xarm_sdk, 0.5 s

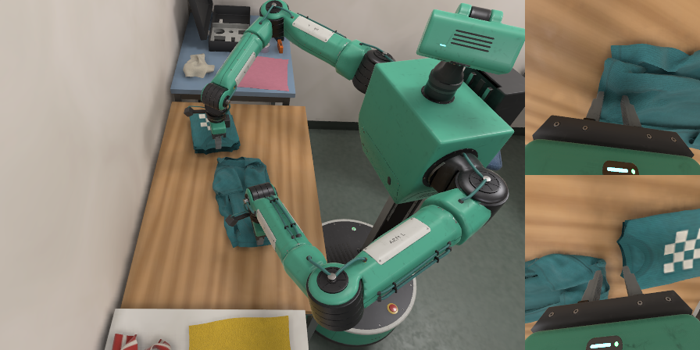R 570 -342 98, 1 -7 -100, -1 -100 7, 38. L 503 30 16, 0 0 -100, -1 -100 0, 32. Base. Camera 684 582 999, -20 -62 -76, -97 25 5
right.set_servo_cartesian([569.6, -341.9, 98.1, 176.1, -0.6, -0.3])
right.set_gripper_position(297)
left.set_servo_cartesian([503.2, 29.9, 16.0, -179.8, 0.3, -0.5])
left.set_gripper_position(249)
base.move(0.0, 0.0, 0.0)

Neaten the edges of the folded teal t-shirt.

right.set_servo_cartesian([569.8, -342.0, 97.9, 176.1, -0.6, -0.3])
left.set_servo_cartesian([502.6, 26.4, 11.4, -179.5, 0.1, -0.6])
left.set_gripper_position(163)
